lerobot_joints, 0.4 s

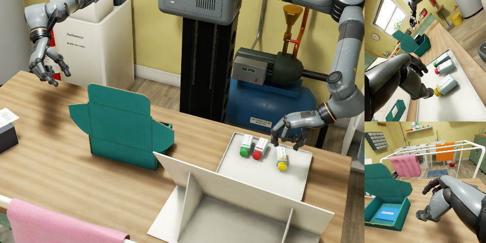R joints 6 56 -1 115 74 -54 44, 582 -270 190, 7 70 -71, 99 -11 -1, 31, tips 17 14 123, 26 79 125, 6 44 75, -13 40 67. L joints 17 90 -30 85 144 -64 -98, 494 440 97, 20 -17 -97, -21 95 -21, 46, tips 17 -16 124, 26 -78 124, 6 -78 124, -13 -40 67. Torso joints 652. Base. Camera 1551 480 1001, -73 -26 -64, -36 93 3
{"right_j1.pos": 5.5, "right_j2.pos": 56.4, "right_j3.pos": -0.6, "right_j4.pos": 115.1, "right_j5.pos": 74.4, "right_j6.pos": -54.1, "right_j7.pos": 43.6, "right_grip.pos": 33, "right_thumb_x.pos": 16.8, "right_thumb_y.pos": 13.6, "right_thumb_z.pos": 123.4, "right_index_x.pos": 26.5, "right_index_y.pos": 79.0, "right_index_z.pos": 124.8, "right_middle_x.pos": 5.6, "right_middle_y.pos": 43.6, "right_middle_z.pos": 75.1, "right_ring_x.pos": -13.1, "right_ring_y.pos": 40.3, "right_ring_z.pos": 66.6, "left_j1.pos": 16.6, "left_j2.pos": 89.9, "left_j3.pos": -29.6, "left_j4.pos": 85.4, "left_j5.pos": 143.5, "left_j6.pos": -64.4, "left_j7.pos": -98.3, "left_grip.pos": 48, "left_thumb_x.pos": 16.8, "left_thumb_y.pos": -15.8, "left_thumb_z.pos": 123.7, "left_index_x.pos": 26.4, "left_index_y.pos": -78.1, "left_index_z.pos": 124.3, "left_middle_x.pos": 5.6, "left_middle_y.pos": -77.9, "left_middle_z.pos": 124.3, "left_ring_x.pos": -13.1, "left_ring_y.pos": -40.3, "left_ring_z.pos": 66.9, "t1.pos": 652.0, "forward.pos": 0.0, "left.pos": 0.0, "turn_left.pos": 0.0}

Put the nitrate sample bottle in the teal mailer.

{"right_j1.pos": 5.5, "right_j2.pos": 56.5, "right_j3.pos": -0.7, "right_j4.pos": 115.2, "right_j5.pos": 74.3, "right_j6.pos": -54.1, "right_j7.pos": 43.7, "right_grip.pos": 33, "right_thumb_x.pos": 16.9, "right_thumb_y.pos": 13.4, "right_thumb_z.pos": 123.4, "right_index_x.pos": 26.9, "right_index_y.pos": 79.4, "right_index_z.pos": 124.8, "right_middle_x.pos": 5.6, "right_middle_y.pos": 44.2, "right_middle_z.pos": 75.8, "right_ring_x.pos": -13.3, "right_ring_y.pos": 40.2, "right_ring_z.pos": 66.1, "left_j1.pos": 17.0, "left_j2.pos": 88.9, "left_j3.pos": -29.7, "left_j4.pos": 84.1, "left_j5.pos": 142.8, "left_j6.pos": -66.3, "left_j7.pos": -98.9, "left_grip.pos": 48, "left_thumb_x.pos": 16.9, "left_thumb_y.pos": -15.7, "left_thumb_z.pos": 123.7, "left_index_x.pos": 26.4, "left_index_y.pos": -77.3, "left_index_z.pos": 124.3, "left_middle_x.pos": 5.6, "left_middle_y.pos": -77.7, "left_middle_z.pos": 124.7, "left_ring_x.pos": -13.1, "left_ring_y.pos": -40.3, "left_ring_z.pos": 66.5, "t1.pos": 652.1, "forward.pos": 0.0, "left.pos": 0.0, "turn_left.pos": 0.0}
